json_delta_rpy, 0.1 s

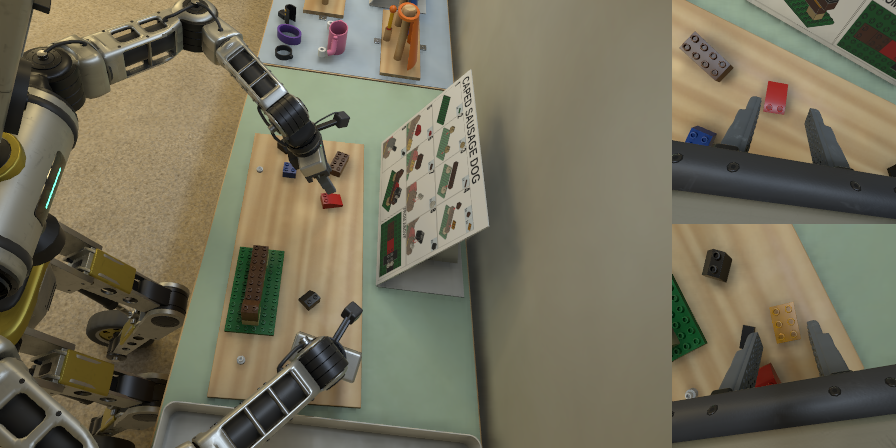R 537 -139 62, 14 41 -90, 94 -33 0, 48. L 538 232 108, 43 6 -90, 14 -99 0, 48. Base. Camera 445 -465 947, 10 56 -82, 99 -3 11

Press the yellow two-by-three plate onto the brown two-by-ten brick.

{}
